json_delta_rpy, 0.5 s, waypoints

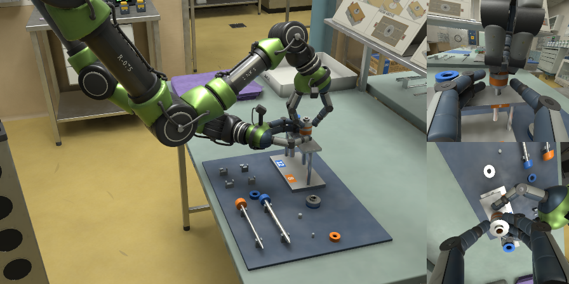R 639 -258 202, -2 2 -100, -84 54 3, 22, tips 0 -20 144, 12 16 146, -12 23 146. L 635 -248 164, 89 -45 0, -45 -89 0, 41, tips 0 29 145, 12 -29 146, -12 -29 147. Base. Camera -81 -1025 735, 43 75 -50, 86 -51 -2

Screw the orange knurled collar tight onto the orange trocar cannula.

{"right": {"position": {"x": 2.5, "y": -3.1, "z": 0.3}, "rotation": {"roll": 1.9, "pitch": 0.0, "yaw": 12.1}, "grip": 0.06, "thumb": {"thumb_x": 0.0, "thumb_y": 12.0, "thumb_z": -4.0}, "index": {"index_x": 0.0, "index_y": -3.2, "index_z": -1.2}, "middle": {"middle_x": 0.0, "middle_y": -15.5, "middle_z": -5.2}}, "left": {"position": {"x": 0.1, "y": 0.2, "z": 0.1}, "thumb": {"thumb_x": 0.0, "thumb_y": -0.1, "thumb_z": 0.0}, "index": {"index_x": 0.0, "index_y": 0.3, "index_z": 0.0}, "middle": {"middle_x": 0.0, "middle_y": 0.1, "middle_z": 0.1}}}
